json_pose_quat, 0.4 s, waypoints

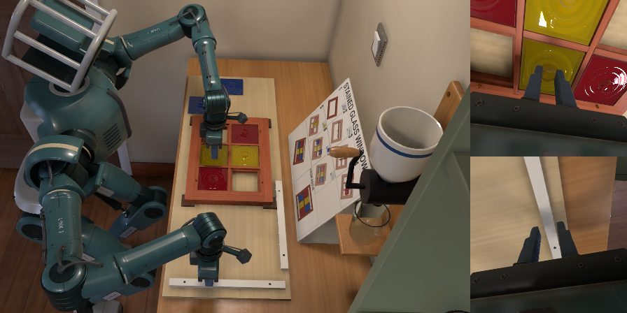R 410 -391 65, 0 0 -100, 0 -100 0, 28. L 407 45 48, 0 0 -100, 0 -100 0, 21. Base. Camera 438 -934 1118, 2 67 -74, 100 1 4
{"right": {"position": [0.410, -0.391, 0.065], "rotation": [0.001, -1.000, 0.000, -0.001], "gripper": 0.028}, "left": {"position": [0.407, 0.045, 0.048], "rotation": [0.001, 1.000, -0.001, -0.002], "gripper": 0.021}, "base": [0.000, 0.000, 0.000]}

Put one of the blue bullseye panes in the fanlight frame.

{"left": {"position": [0.407, 0.045, 0.049], "gripper": 0.032}}
